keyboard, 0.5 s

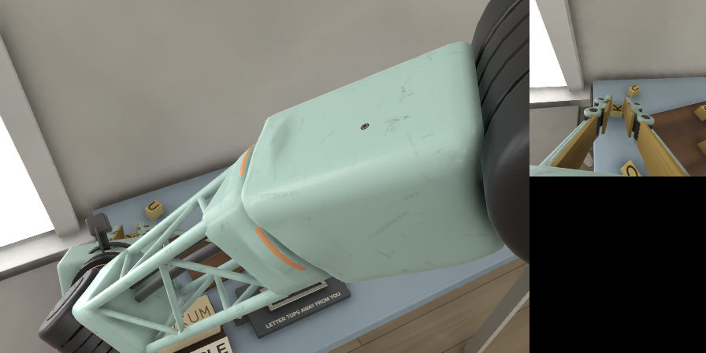R -212 675 488, -16 61 77, 98 0 20, 26. Camera 717, 2 73 68, 100 -3 0

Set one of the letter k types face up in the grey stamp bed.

> d2 r23 s1 i1 q1 l1 x10
